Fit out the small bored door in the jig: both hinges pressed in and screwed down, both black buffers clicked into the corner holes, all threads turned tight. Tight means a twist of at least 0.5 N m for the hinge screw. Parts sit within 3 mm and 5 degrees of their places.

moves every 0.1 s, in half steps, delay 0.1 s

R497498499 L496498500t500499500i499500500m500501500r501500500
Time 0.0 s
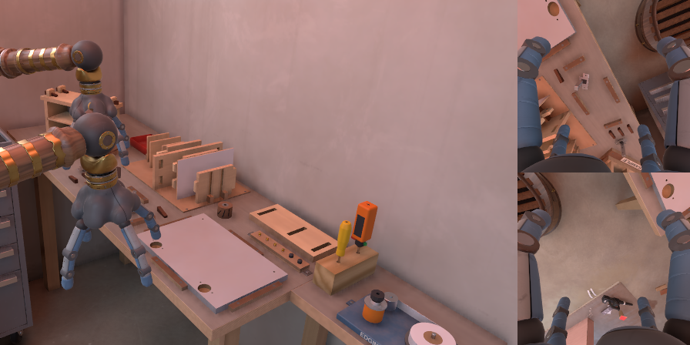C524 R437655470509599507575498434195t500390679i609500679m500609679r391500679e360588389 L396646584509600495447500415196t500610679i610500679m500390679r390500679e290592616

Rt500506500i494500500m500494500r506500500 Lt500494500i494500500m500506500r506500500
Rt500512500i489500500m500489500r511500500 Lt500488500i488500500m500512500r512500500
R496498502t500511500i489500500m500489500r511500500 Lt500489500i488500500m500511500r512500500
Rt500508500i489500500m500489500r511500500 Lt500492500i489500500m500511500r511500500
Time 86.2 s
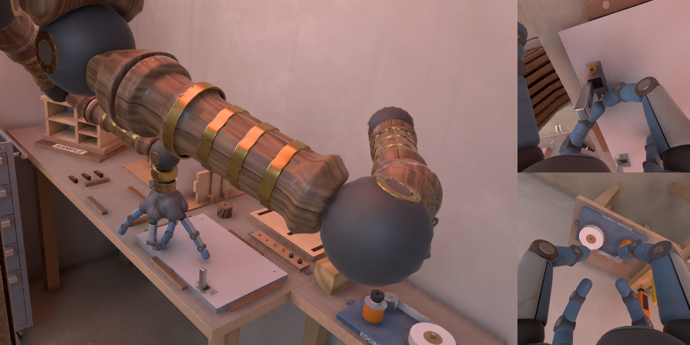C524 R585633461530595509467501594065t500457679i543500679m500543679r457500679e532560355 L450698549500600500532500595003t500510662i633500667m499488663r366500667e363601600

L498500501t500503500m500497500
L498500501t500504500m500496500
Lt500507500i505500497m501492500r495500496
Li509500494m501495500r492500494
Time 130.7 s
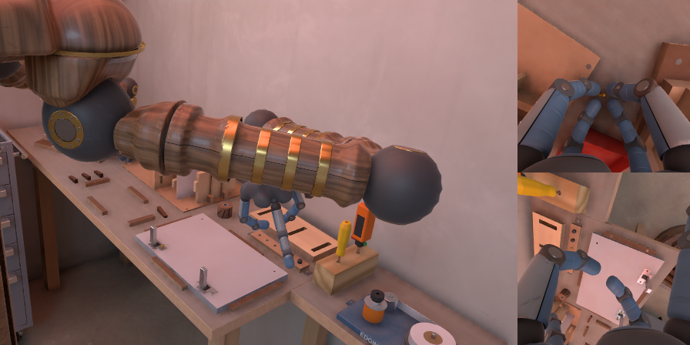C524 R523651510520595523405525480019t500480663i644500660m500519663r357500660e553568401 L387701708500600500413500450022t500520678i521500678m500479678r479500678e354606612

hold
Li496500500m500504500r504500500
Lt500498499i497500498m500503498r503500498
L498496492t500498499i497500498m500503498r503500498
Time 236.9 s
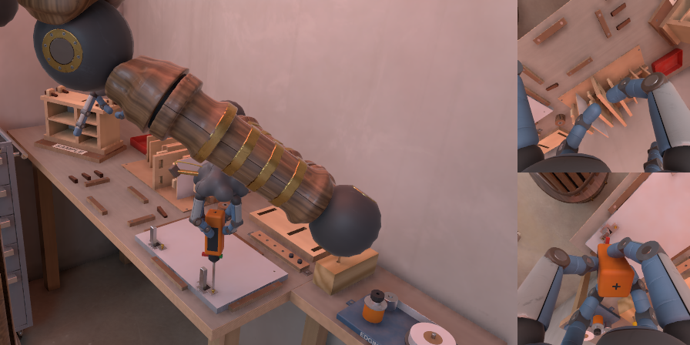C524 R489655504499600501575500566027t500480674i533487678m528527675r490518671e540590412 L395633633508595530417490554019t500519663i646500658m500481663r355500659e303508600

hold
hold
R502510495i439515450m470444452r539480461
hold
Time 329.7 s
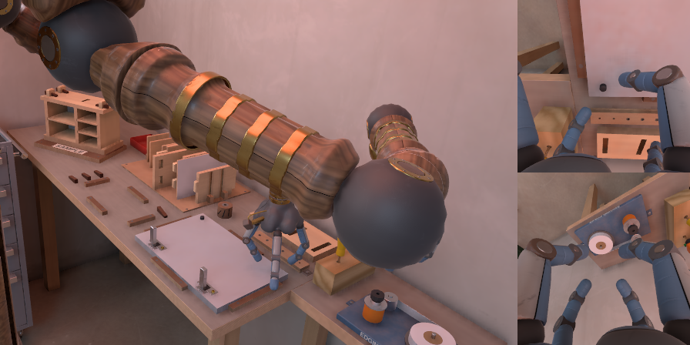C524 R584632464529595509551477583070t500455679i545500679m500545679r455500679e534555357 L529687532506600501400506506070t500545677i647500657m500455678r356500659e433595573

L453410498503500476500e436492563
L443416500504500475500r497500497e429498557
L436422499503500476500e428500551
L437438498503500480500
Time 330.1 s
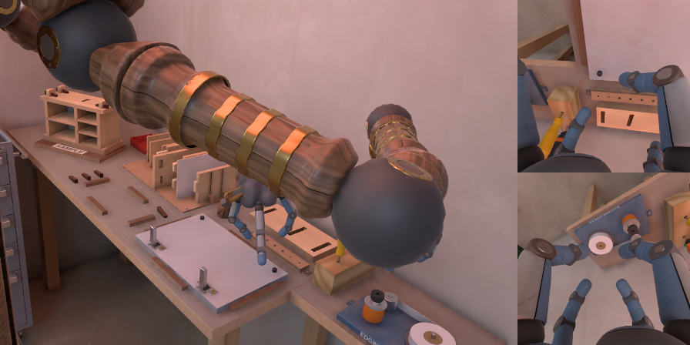C524 R584632464529595509551477583070t500455679i545500679m500545679r455500679e534555357 L519668532525597504403524506070t500545678i646500657m500455678r356500660e418593587

L444456499504500486500
L458478498502500492500
L469496497500500496500
L481500499
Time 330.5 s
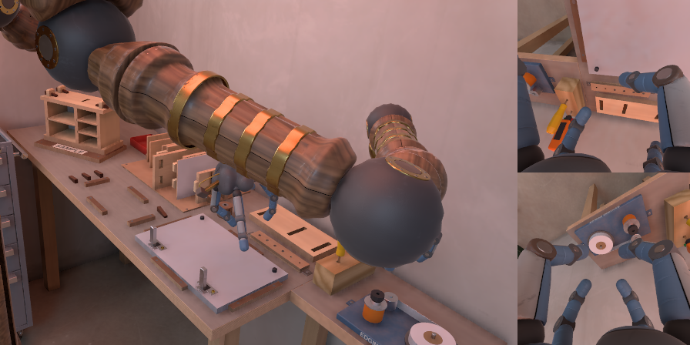C524 R584632463529595509551477583070t500455679i545500679m500545679r455500679e534555357 L509660532535594506406534507070t500545678i646500657m500455678r356500660e405594594

L491500500
hold
hold
hold
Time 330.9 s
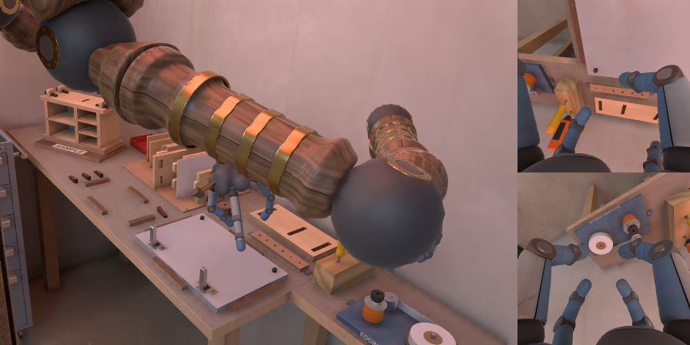C524 R584632464529595509551477583070t500455679i545500679m500545679r455500679e534555357 L508660532535594506406534506070t500545678i646500657m500455678r356500660e403595595

hold
hold
hold
hold
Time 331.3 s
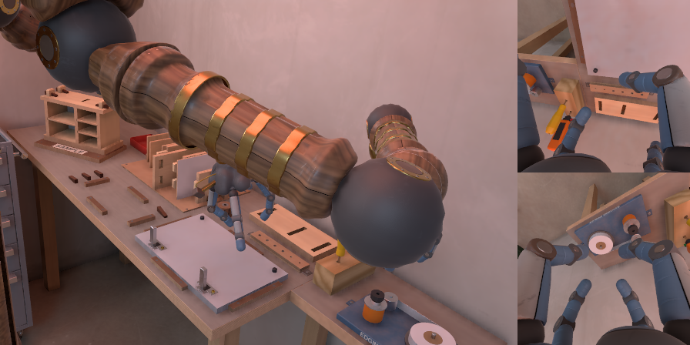C524 R584632464529595509551477583070t500455679i545500679m500545679r455500679e534555357 L508660532535594506406534506070t500545678i646500657m500455678r356500660e403595595

hold
hold
hold
hold
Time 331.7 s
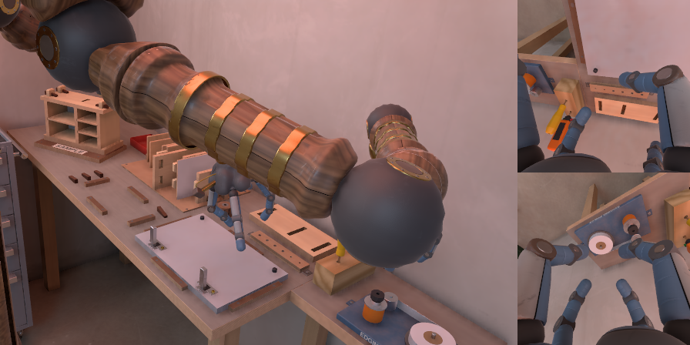C524 R584632464529595509551477583070t500455679i545500679m500545679r455500679e534555357 L508660532535594506406534506070t500545678i646500657m500455678r356500660e403595595

done
